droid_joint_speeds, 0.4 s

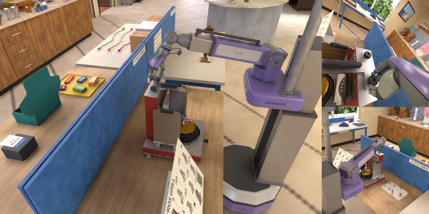R joints -14 101 98 22 -72 -38, 659 229 418, -1 0 -100, 64 77 -1, 23, tips 15 29 121, 24 67 123, 6 66 123, -9 30 75, -17 31 67. Torso joints 707. Base. Camera 401 1303 1021, 18 -79 -59, -98 -21 -1

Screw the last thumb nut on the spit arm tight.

[-0.38, 0.01, -0.040, -1.45, 0.07, 2.44, 0.92, 0.000, 0.000, 0.000, 0.000, 0.000, 0.000, 0.000, 0.000, 0.000, 0.001, -0.003, -0.012, 0.003, -0.003, -0.015, 0.000, 0.000, 0.000, 0.000]
